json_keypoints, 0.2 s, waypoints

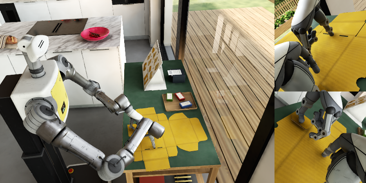R 605 -34 834, 1 2 -100, -1 100 2, 75, tips 8 -13 132, 16 109 135, 6 47 80, -11 44 72. L 524 53 837, -2 -16 -99, -87 50 -7, 24, tips 15 -23 122, 17 -79 124, 7 -47 81, -11 -44 71. Base. Camera 469 -966 1967, 5 79 -61, 99 -11 -5
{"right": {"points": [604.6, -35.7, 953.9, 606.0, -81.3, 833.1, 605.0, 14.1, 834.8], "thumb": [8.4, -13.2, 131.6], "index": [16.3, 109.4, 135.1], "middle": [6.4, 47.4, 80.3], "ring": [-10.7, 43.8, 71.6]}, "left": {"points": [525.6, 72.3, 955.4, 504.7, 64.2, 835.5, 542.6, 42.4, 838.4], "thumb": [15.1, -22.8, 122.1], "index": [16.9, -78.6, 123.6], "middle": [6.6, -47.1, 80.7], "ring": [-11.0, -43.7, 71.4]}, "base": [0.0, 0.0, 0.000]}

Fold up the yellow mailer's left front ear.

{"right": {"points": [605.0, -36.0, 939.8, 605.0, -76.7, 820.0, 604.8, 4.0, 819.7], "thumb": [9.4, -5.2, 133.6], "index": [16.0, 97.6, 137.1], "middle": [6.4, 47.5, 80.7], "ring": [-10.7, 43.7, 71.5]}, "left": {"points": [526.8, 68.0, 992.7, 506.9, 60.3, 872.7, 544.5, 38.8, 875.7], "thumb": [15.3, -22.7, 122.2], "index": [16.7, -78.2, 123.8], "middle": [6.6, -46.9, 81.0], "ring": [-11.0, -43.8, 71.4]}}
